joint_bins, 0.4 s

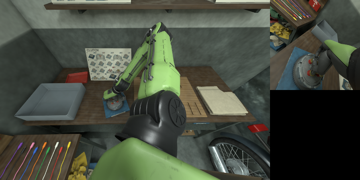R joints -51 105 126 -23 78, 381 -316 97, 6 -9 -99, 88 48 1, 5, tips 17 32 106, 18 62 108, 6 43 74, -10 40 65. Torso joints 780. Base. Head -66 52. Camera 80 -69 678, 25 -56 -79, -91 -41 0

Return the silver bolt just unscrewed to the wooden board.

127 126 124 132 146 26 128 125 128 128 130 127 128 128 128 128 128 128 129 128 128 128 128 128
